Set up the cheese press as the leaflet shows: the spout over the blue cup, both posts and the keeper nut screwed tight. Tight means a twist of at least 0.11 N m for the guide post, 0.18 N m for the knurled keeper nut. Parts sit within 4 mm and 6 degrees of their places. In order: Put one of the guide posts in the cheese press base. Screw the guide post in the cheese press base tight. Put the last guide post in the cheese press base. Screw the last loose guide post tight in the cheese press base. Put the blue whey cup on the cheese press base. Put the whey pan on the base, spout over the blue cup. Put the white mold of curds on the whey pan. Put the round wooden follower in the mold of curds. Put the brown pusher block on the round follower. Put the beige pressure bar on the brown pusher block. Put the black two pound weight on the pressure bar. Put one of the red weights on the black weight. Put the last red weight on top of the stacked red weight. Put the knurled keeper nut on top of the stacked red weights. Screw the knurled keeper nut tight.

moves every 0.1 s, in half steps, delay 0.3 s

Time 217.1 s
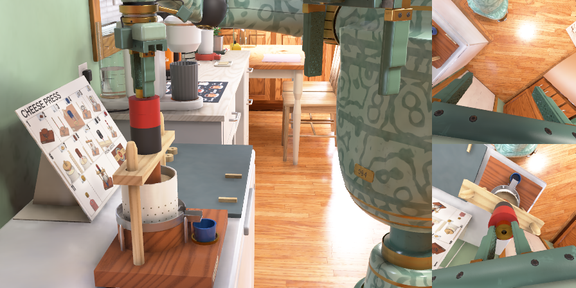C518 R466555491500600501554501416028e496518553 L535530393500600501547500412110e606492381

R501500501500500500510
hold
hold
R501500501500476500500
R501500501500434500500
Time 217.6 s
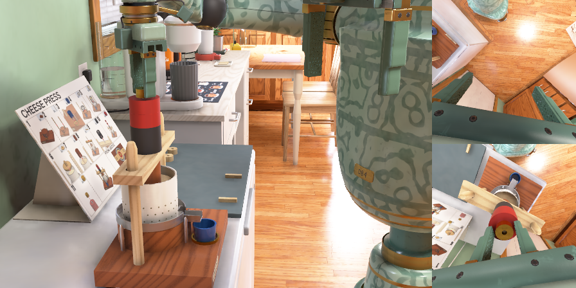C518 R466555491500600501554501416038e496519554 L535530393500600501547500412110e606492381

R500498500500402500500
R500498500500392500500
R501498499500390500500e503490503
R501500501500390500500
R501498501500390500500
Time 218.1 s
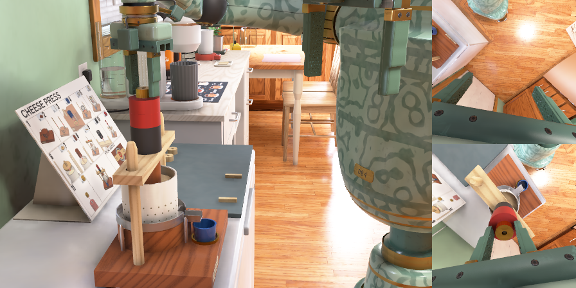C518 R466555491500600501588500453038e496517554 L535530393500600501547500412110e606492381

R501498501499390501500
R501500501500390500500
R500498500500390500500
R501498499500390500500
R501498499499390501500
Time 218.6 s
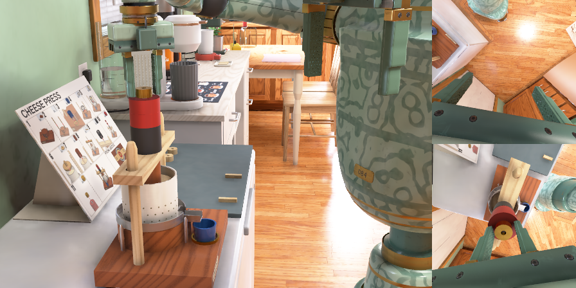C518 R466555491500600501587500549038e497513555 L535530393500600501547500412110e606492381

R501500501500390500500
R500498503500390500500
R500498500500390500500
R501498499500392500500
R500498500500392500500
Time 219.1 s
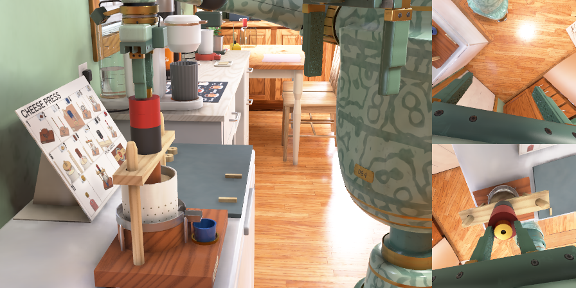C518 R466555491500600501505499600038e498509555 L535530393500600501547500412110e606492381

R501500501500392500500
R501500501500390500500
R501498501500390500500
R500498500500390500500
R500498500499390499500e501496501
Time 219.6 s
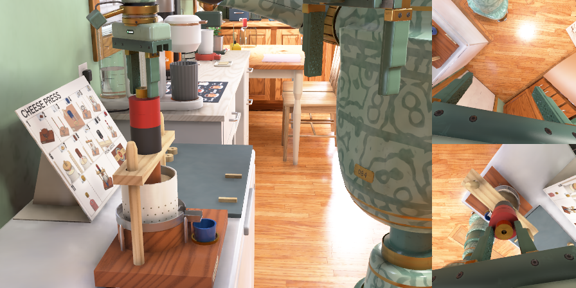C518 R466555491500600501419499559038e499505555 L535530393500600501547500412110e606492381

R501498501499390499500
R501500501500390500500
R501500501500390500500
R501500499500390500500
R500498500500414500500
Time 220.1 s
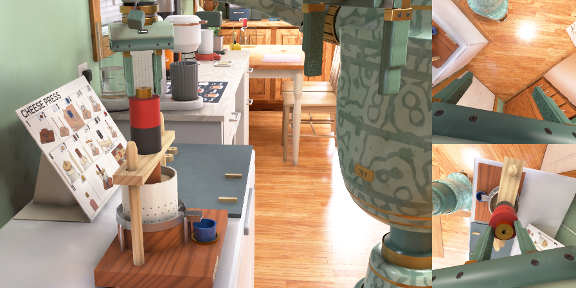C518 R466555491500600501407500463038e499503555 L535530393500600501547500412110e606492381

R501498501500458500500
R501498501500488500500
hold
hold
R500498500500502500462
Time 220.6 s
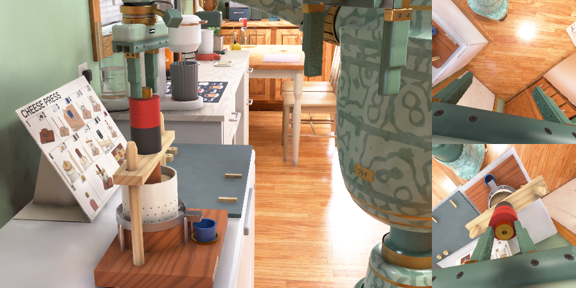C518 R466555491500600501452500412038e500501555 L535530393500600501547500412110e606492381

hold
hold
hold
R503498500500524500500
R503498500500566500500
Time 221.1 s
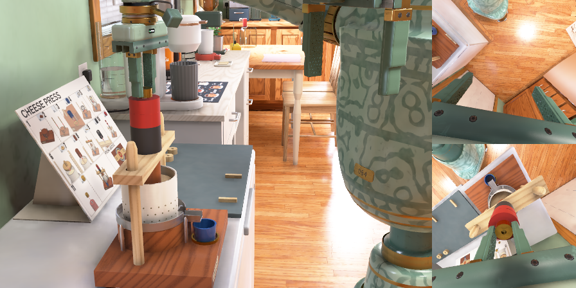C518 R466555491500600501452501412029e500501555 L535530393500600501547500412110e606492381

R503498500500598500500
R501498501500610500500
R501498501500610500500e496514501
R501498501500610500500
R501498501500610500500
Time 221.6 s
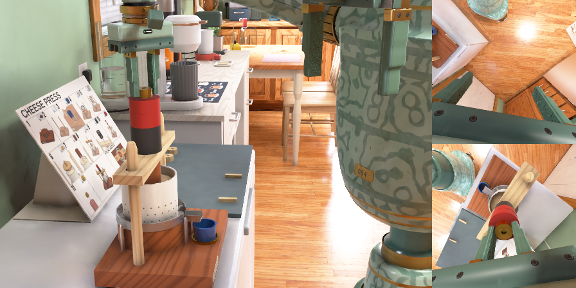C518 R466555491500600501415500447029e500502555 L535530393500600501547500412110e606492381

R501498501499610501500
R501498501499610501500
R500498500500610500500
R500498500500612500500
R503498500501612501500
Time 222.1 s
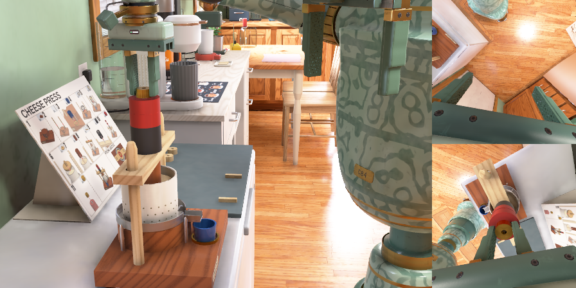C518 R466555491500600501410500543029e499505555 L535530393500600501547500412110e606492381

R501498501500610500500
R501498501500610500500
R501498501500610500500
R501498501500610500500
R501498501500610500500e496520499 Le500500500
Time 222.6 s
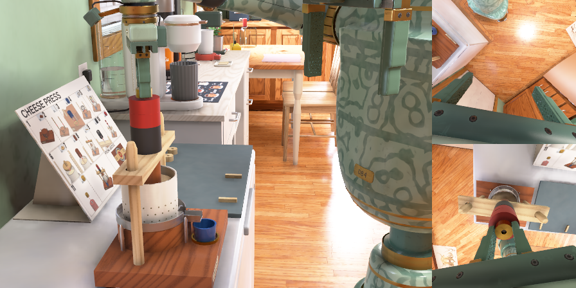C518 R466555491500600501488499599029e498507555 L535530393500600501547500412110e606492381

R501498501500610500500
R501498501500610500500
R501498501500610500500
R501498501500610500500
R501498501500610500500
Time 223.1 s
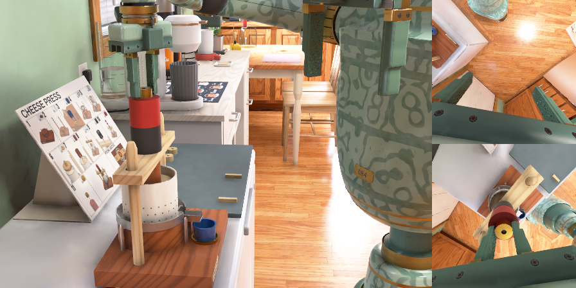C518 R466555491500600501578500563029e497511555 L535530393500600501547500412110e606492381

R501498501500610500500
R501498501500610500500
R501498501500610500500
R501498501500610500500
R501498501500586500500
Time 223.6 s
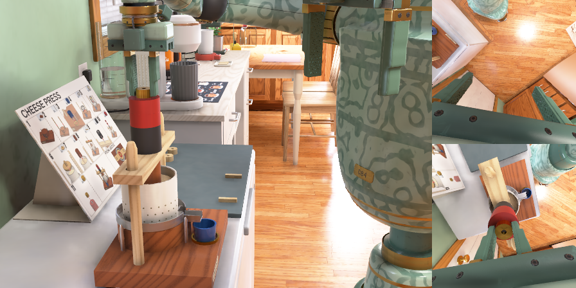C518 R466555491500600501595501468029e496515554 L535530393500600501547500412110e606492381

R501498501500544500500
hold
hold
hold
hold
